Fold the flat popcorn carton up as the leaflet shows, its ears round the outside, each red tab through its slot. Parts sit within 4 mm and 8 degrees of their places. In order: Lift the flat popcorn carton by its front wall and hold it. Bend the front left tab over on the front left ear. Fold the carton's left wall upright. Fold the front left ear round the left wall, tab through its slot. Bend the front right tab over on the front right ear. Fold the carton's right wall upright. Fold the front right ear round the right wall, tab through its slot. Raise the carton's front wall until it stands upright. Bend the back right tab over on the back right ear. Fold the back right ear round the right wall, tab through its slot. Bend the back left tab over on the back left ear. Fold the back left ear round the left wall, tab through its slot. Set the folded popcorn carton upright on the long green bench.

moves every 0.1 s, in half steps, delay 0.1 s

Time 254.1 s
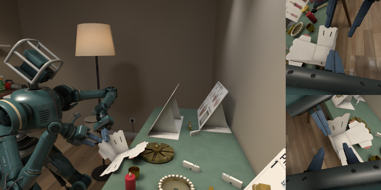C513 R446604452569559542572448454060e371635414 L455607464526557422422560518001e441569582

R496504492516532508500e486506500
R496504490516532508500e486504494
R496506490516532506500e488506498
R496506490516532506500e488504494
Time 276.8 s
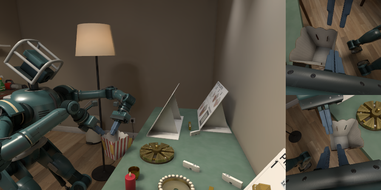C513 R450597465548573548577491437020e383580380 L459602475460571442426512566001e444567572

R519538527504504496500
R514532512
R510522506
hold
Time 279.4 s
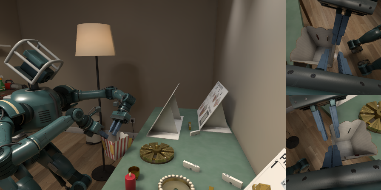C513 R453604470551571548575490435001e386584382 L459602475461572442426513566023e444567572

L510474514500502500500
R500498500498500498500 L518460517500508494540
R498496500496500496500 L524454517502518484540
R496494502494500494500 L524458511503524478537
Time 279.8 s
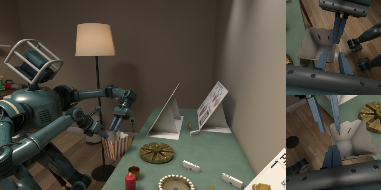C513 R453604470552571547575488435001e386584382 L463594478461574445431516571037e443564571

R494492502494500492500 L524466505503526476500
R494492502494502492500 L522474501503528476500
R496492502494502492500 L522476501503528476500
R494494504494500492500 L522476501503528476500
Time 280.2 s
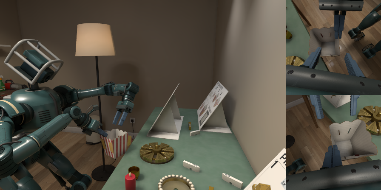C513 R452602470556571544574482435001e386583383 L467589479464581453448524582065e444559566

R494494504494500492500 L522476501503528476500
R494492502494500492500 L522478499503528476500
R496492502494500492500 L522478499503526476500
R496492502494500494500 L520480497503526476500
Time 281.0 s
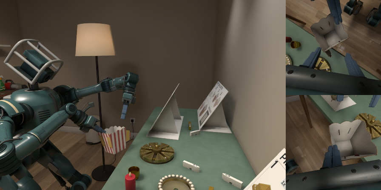C513 R450599471563568537571468438001e388582383 L475580478480593469495531595065e443550553

R496492502494502492500e504488500 L512492488503526476500
R494492504494500492500 L512492486503526476500
R494492504494500492500 L512494486503528476500
R494494502494500494500 L512494486503528476500
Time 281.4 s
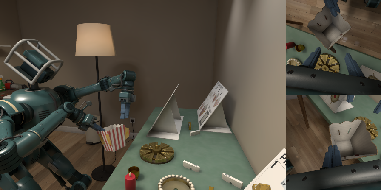C513 R448597472568565534569460439001e389579384 L478579475492596475523527594065e441547548

R496492502494500494500 L512492484503528476500
R496492502494500494500 L510492488501522480500
R498496502496500494500 L508494492502516486500e496486496
R498498502 L504496496500510492500
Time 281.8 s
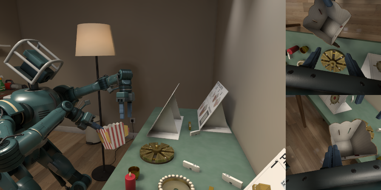C513 R448596472571564531567455441001e390578385 L480577472502597477541520589065e440545546

R498500500 L502498496
hold
hold
L498500500
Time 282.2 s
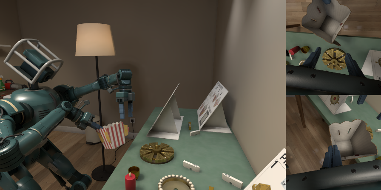C513 R447596472571564531567454441001e390578385 L480577472503597477543520588065e440544546

R500500500498502500500
hold
R500500500500500500500
R500500500 L500504498
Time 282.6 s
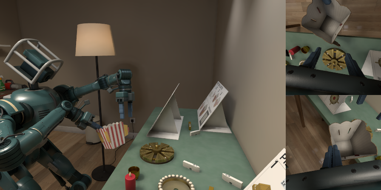C513 R447596472571564530566454441001e390578385 L480577472503597477543520588065e440544546

L500514496
L500530494502500500500
L502544492502500502500
L502554488
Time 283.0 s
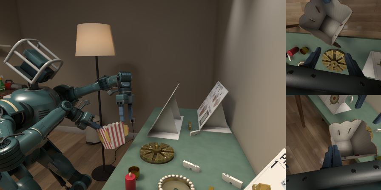C513 R447596472571564530566454441001e390578385 L480583470503597477543519588065e441547545

L502558488502500502500
L500556490502500502500
L500548490
L496534490
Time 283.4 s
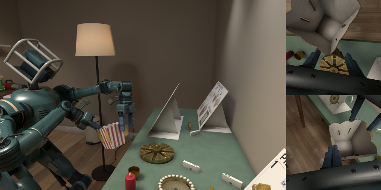C513 R447596472571564530566454441001e390578385 L480594468501598479543519588065e442552544

L490514486
L484502484
L482496485
L488496488500494504478
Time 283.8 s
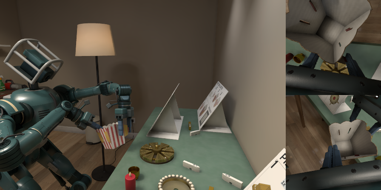C513 R447596472571564530566454441001e390578385 L478596465502598479543518589066e442553543

L502496496498482506500
L514498502496472508500
L522500509496468508500
L518502507498474506500
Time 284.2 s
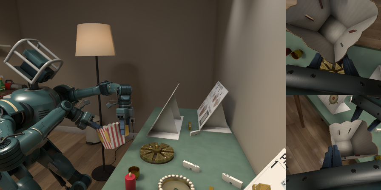C513 R448596472571564530566454441001e390578385 L480596466500597477526522594044e442553542

L510500504
hold
R500500500500498500500 L500500500500500500500
L500500500500500500462
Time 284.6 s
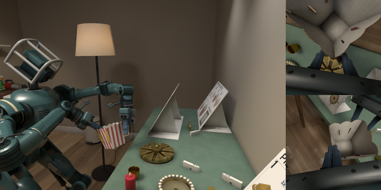C513 R447596472571564530566454441001e390578385 L481596466500597477520522595044e442553542

hold
hold
hold
hold
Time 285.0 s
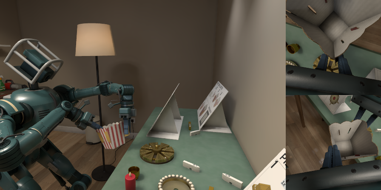C513 R448596472571564530566454441001e390578385 L481596466500597477520522595015e442553542

hold
hold
L500500500500500500497
hold
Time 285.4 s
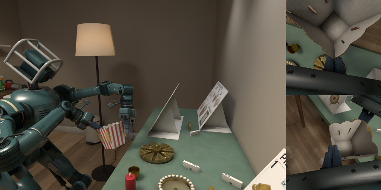C513 R447596472571564530566454441001e390578385 L481596466500597477520522595003e442553542

hold
L500498500500500500540
L500498500498500500540
L500500500498500500540
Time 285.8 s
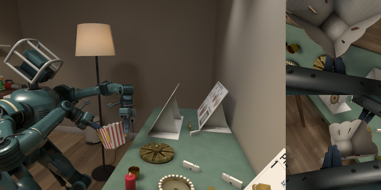C513 R448596472571564530567454441001e390578385 L481596466501597477520522595013e442553542

L500502500500500500540
L500500500500500500534
hold
hold
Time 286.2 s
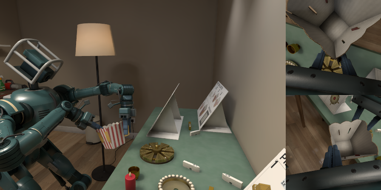C513 R447596472571564530567454441001e390578385 L481596466501597477520522595044e442553542

hold
hold
hold
hold
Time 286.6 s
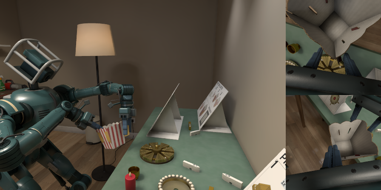C513 R447596472571564531567454441001e390578385 L481596466501597477520522595056e442553542

hold
hold
L517500530500494504488
L530500555502486508500
L519502553500476512500
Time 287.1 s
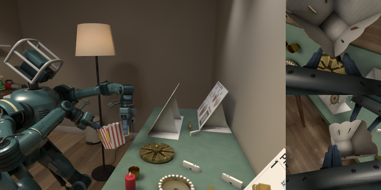C513 R447596472571564531567454441001e390578385 L483596470500597477517522596048e443554545

L497506532498470514500
L483506522498468514500
L477506519498468516500
L472506513498466516500
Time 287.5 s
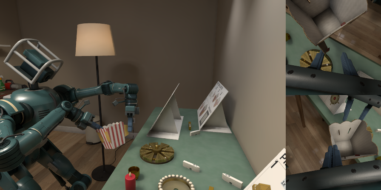C513 R447596472571564531567454441001e390578385 L483597477495597476493524597044e444555553

R500500500500502500500 L470506509496466516500
L470504503496470516500e499498526
L474502499496474514500
L478500497496476512500
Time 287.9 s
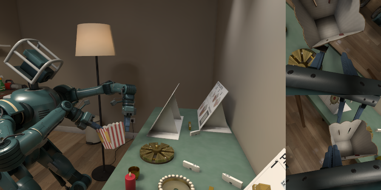C513 R447596472571564530567454441001e390578385 L477598479490595472468524592044e444555558

L484500496496480510500
L486500494496484508500
L486498490498486506500
hold
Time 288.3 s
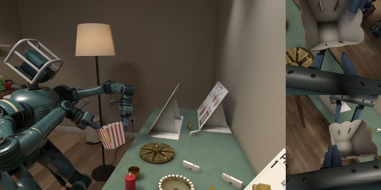C513 R447596472571564530566454441001e390578385 L473598478488594468454523585044e444555560

L498494500
L511472520
L519448535
L517458530
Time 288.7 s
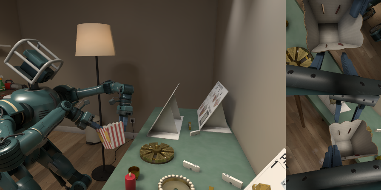C513 R447596472571564530566454441001e390578385 L474594480488594467452523584044e443553562

hold
hold
hold
hold
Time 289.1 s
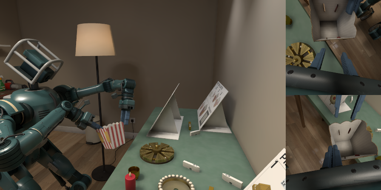C513 R447596472571564530566454441001e390578385 L475590482488594467452523584044e443552563

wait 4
R508498492502502502500 L500494508
R519496479504504504500 L501486520
R535494463508510508500 L497478534
R549494451512514512500 L489476542
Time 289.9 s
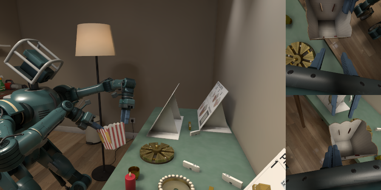C513 R450595470570565530566457438001e388578383 L475588485488594467452523584044e442551566

R556492442514516514500 L481478545
R558490440516518514500 L475482543
R558490440516518514500 L473484543
R558492438514518514500 L473484543
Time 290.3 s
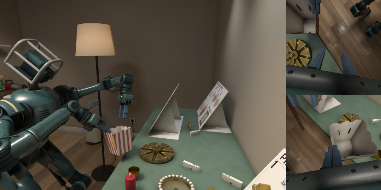C513 R462594458567568529561471426001e386578382 L471584494488594467452523584044e440550576

R558494438514518514500 L473484543
R558498442514516512500 L473484543e481492545
R549510457510512508500 L479486537e483492536
R537522473506508506500 L485488528500500502500e487494526
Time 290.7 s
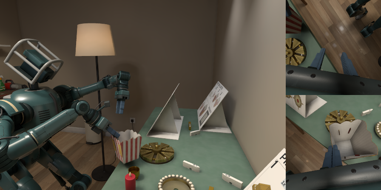C513 R475593445564572528554485417001e387578382 L465580504488594467452523584044e436549585

R524524487 L490492518
R512518494 L494496510
R504510498
hold
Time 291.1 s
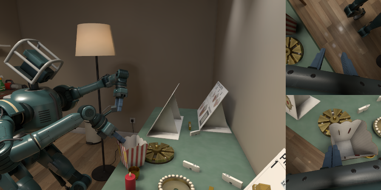C513 R479597442563572528552487416001e388580383 L463579507488594467452523584044e435548588

R500500500
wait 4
R500498500
hold
hold
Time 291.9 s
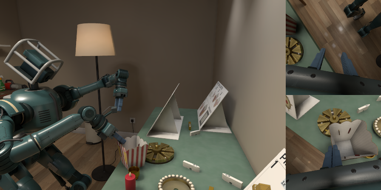C513 R479597442563572528552487416001e388580383 L463579507488594467452523584044e435548588

hold
R500502500
R500506500
R500510500
R500512500
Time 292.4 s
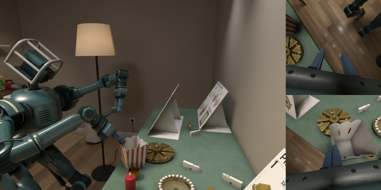C513 R479598442563572528552487416001e388580383 L463579507488594467452523584044e435549588

R500512500
R500500500
hold
hold
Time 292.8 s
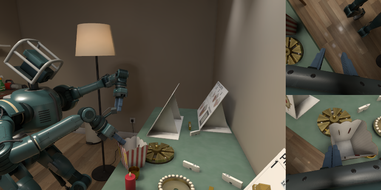C513 R479598442563572528552487416001e387580383 L463579507488594467452523584044e435549588

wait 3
R500498500
R500498500500500500529
hold
R500498500
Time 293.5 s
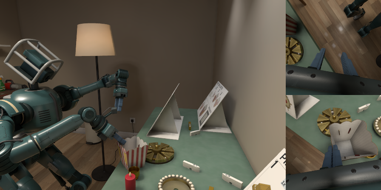C513 R479598442563572528552487416010e387580383 L463579507488594467452523584044e435549588

hold
hold
hold
R498498498
R494490496
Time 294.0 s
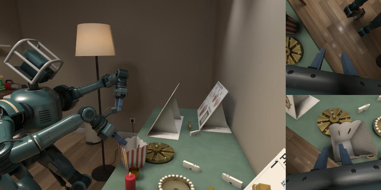C513 R479598442563572528552487416030e387580383 L463579507488594467452523584044e435548588

R484476494
R468458491
R452444489
R440440492
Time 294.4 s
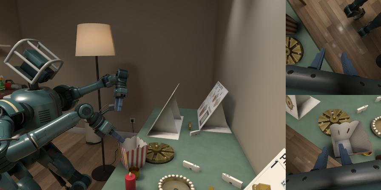C513 R474591441563572528552487416030e384577380 L463579507487594467452523584044e435549588

R432442494
R428446496
R432452498
R450466499
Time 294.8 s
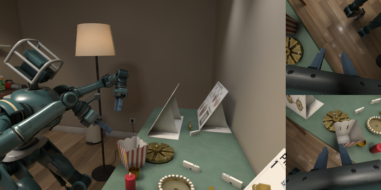C513 R460579439564572528552487416030e377572375 L463579507487594467452523584044e435549588

R468478499
R484490498
hold
hold
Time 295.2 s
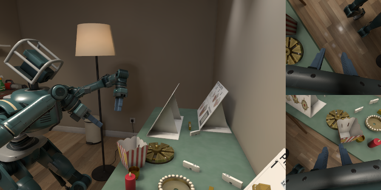C513 R454575439563572528552487416030e374571374 L463579507488594467452523584044e435549588

hold
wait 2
R500502502
hold
hold
